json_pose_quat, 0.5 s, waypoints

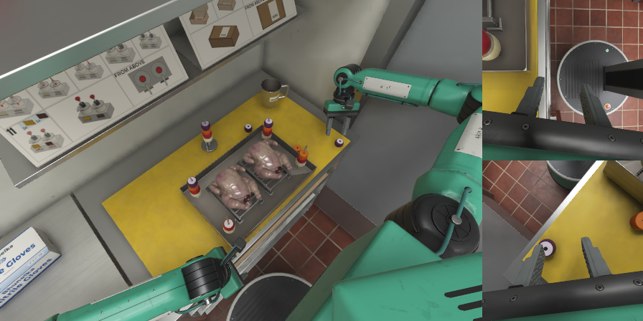R 388 -593 95, -32 28 -91, 66 76 0, 51. L 300 5 91, -7 -43 -90, -98 17 0, 49. Base. Camera 212 73 856, 38 -36 -86, -69 -72 0
{"right": {"position": [0.388, -0.593, 0.095], "rotation": [0.204, -0.341, -0.914, -0.077], "gripper": 0.051}, "left": {"position": [0.300, 0.005, 0.091], "rotation": [0.169, 0.627, -0.747, 0.143], "gripper": 0.049}, "base": [0.000, 0.000, 0.000]}

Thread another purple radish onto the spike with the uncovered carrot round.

{"right": {"position": [0.382, -0.633, 0.076], "rotation": [0.202, -0.341, -0.915, -0.075]}}
